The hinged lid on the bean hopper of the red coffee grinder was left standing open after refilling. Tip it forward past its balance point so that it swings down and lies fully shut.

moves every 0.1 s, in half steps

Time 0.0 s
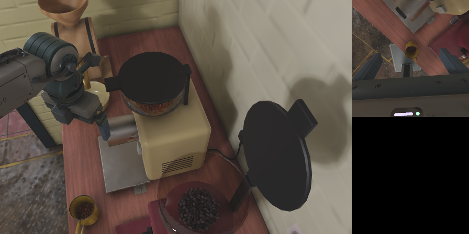C557 R451648340500600500592500461110e406580264

R500500500500500500460
R503496499498500495460
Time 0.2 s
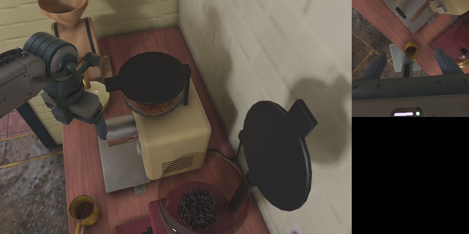C557 R451648340500600500592500461077e406580264

R509490496495500488460
R519478494493498479460
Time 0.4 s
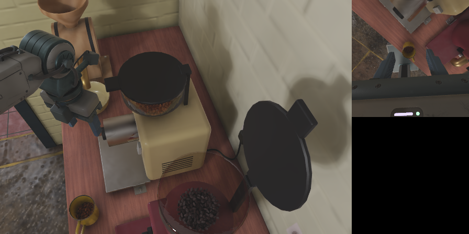C557 R452647339505600498592495461044e405580264

R530466490488498470460
R539454486488496462470
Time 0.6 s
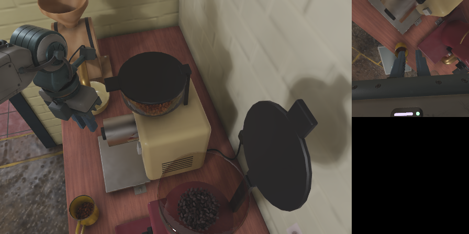C557 R455643338516598494591483462004e404579265

R544444484487496460500
R547438481487496460500
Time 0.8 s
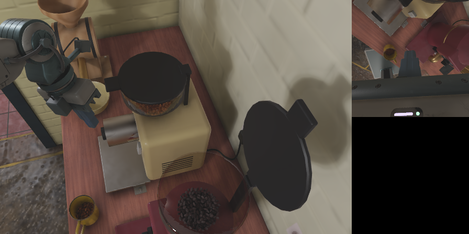C557 R459638337530595491588469465000e401578264

R547438481486498461500
R548438480486498461500
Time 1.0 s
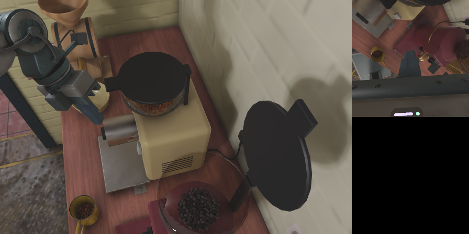C557 R464631335542590486583456467000e400578264

R550438480486498461500
R550438480487496460500
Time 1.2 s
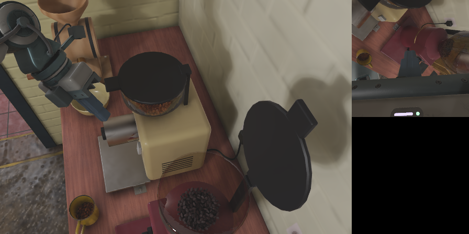C557 R469625333554583483577444470000e398577264

R551440479485498459500
R551440479484498461500
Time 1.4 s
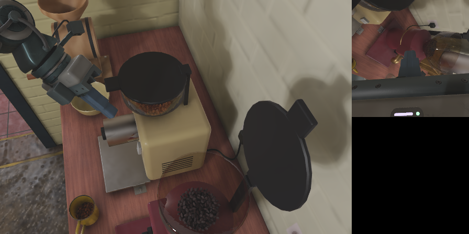C557 R474619331565573479568432474000e397577264

R551440479486498461500
R553442480486496461500
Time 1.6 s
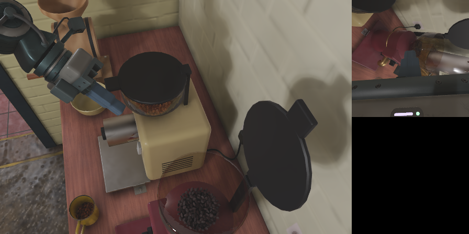C557 R480613329574563477559422478000e396577264

R553444480487496460500
R556444481487496460500
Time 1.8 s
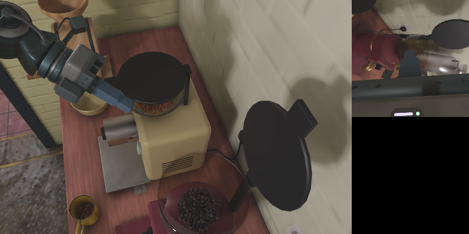C557 R485607327582551475548414482000e396577263

R558448482486496461500
R560450483486498461500
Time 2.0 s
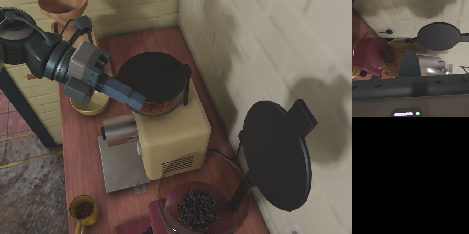C557 R491602325589539474536408487000e396577263

R562454484486498461500
R560460488487496460500
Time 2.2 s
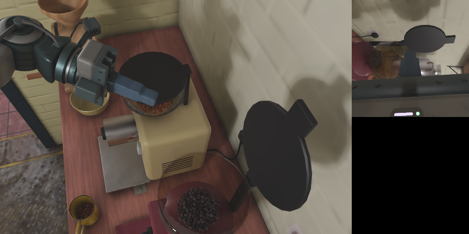C557 R497598324593525473524403492000e396577264

R556466490487496460500
R543474495488496465500
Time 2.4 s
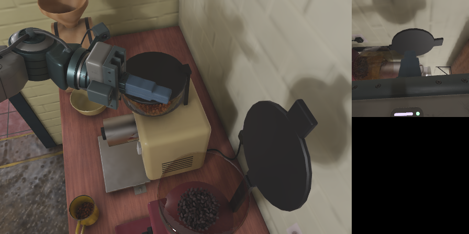C557 R503594323596511474510401496000e397577265

R530484497489498472500
R516490499493498483500
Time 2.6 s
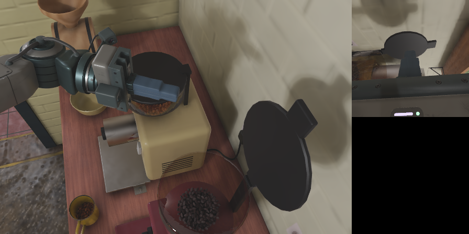C557 R505593323597502474502400500000e398578266

hold
hold
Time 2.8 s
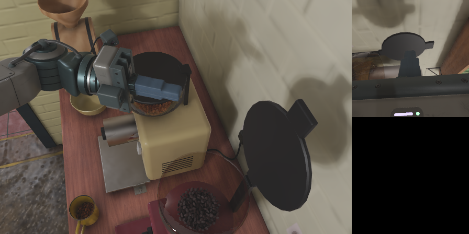C557 R506593323597500475500400500000e399578266

hold
hold
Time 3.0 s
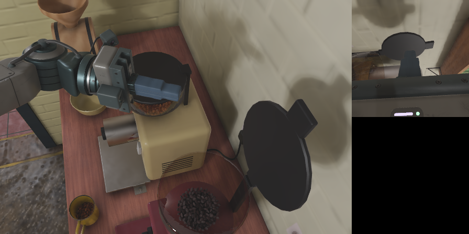C557 R506593323597500475500400500000e399578266

R518502500500502500500
R538504504500504500500
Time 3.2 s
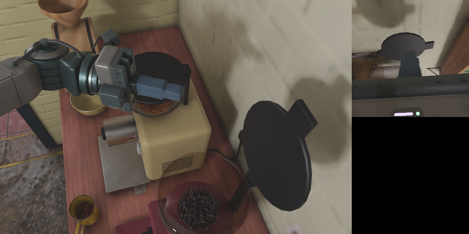C557 R507593323597500474500400500000e399579267

R566510506500506500500
R580510509500506500500
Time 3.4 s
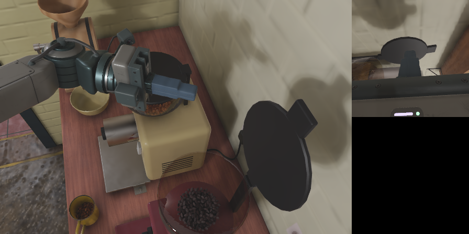C557 R514594324596500472500400500000e403581270

R588512508500506500500e563542539
R590510507500506500500
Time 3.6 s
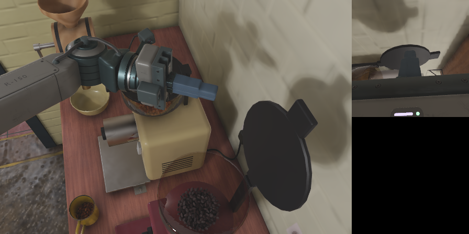C557 R523595325595500470500400500000e409585275

R587510506
R580508505501502498500
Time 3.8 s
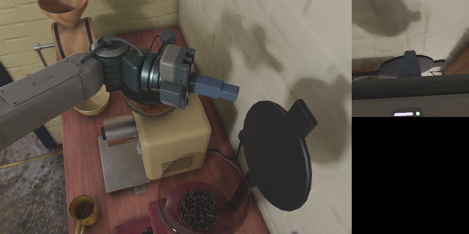C557 R532596325595501468501400500000e415590278

R567504500
R559502494
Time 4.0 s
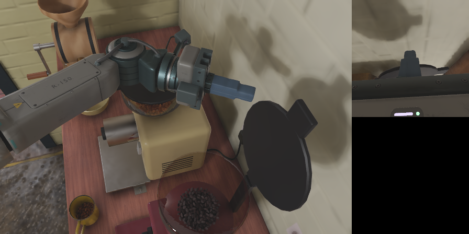C557 R539596325595500468500400499000e420595281

R547498488
R535498480
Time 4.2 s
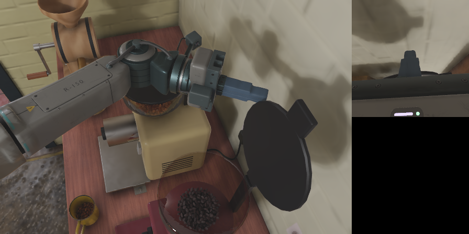C557 R543596324595500468500400500000e424597282

R513498475
R493502470
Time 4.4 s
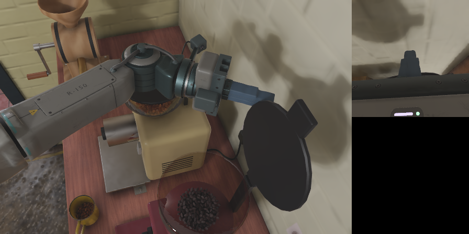C557 R544596321595500468500400500000e424597281

R471502472499500502500
R459500475500500504500
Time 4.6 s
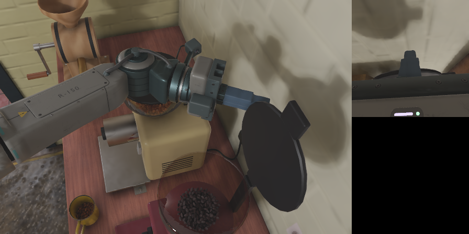C557 R541597319595500469500400500000e422594278

R448496474502502510500
R439490469506502514500
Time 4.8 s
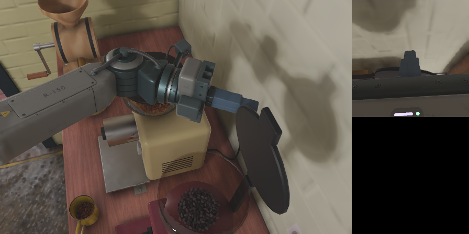C557 R536597318595504469504400499000e418590276

R432494466508502520500
R429502462507502521500
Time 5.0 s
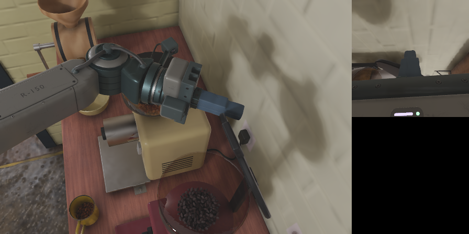C557 R529597315594512469511401496000e413586272

R429516462507502521500
R432528466507500521500
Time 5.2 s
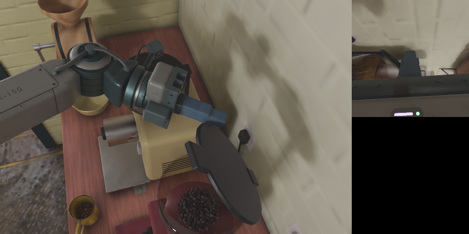C557 R522599312593519469518402494000e408582267

R437540468507500521500
R444548469507502521500
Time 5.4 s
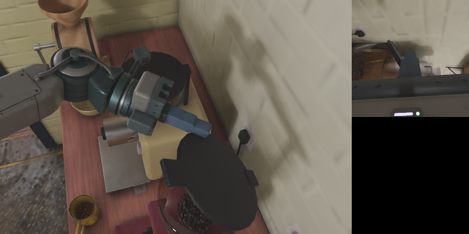C557 R516603309592526470525403492000e404579263

R454556475507502521500
R461560485506500519500
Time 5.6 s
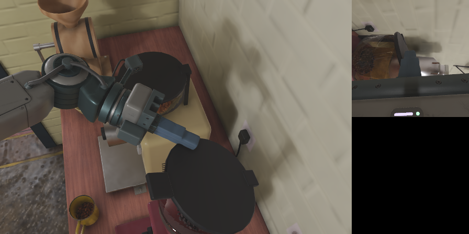C557 R512609307589533470531406489000e401577261

R471556487
R477550488502500505500
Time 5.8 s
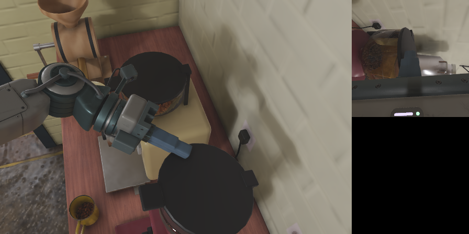C557 R510614306589536471534407489000e400576259

R485542495500502504500
R489536499
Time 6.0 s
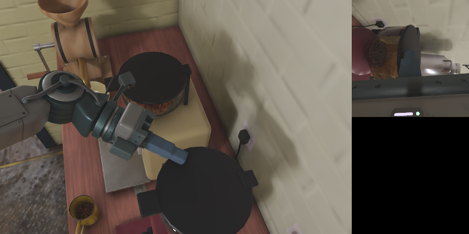C557 R508618305588537470535407488000e399576259

R494528499501500503500
R497522501
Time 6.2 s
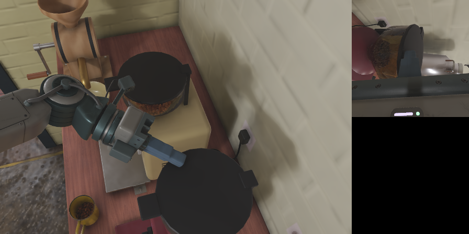C557 R508620305588537470535407488000e399576259

R500516500
hold
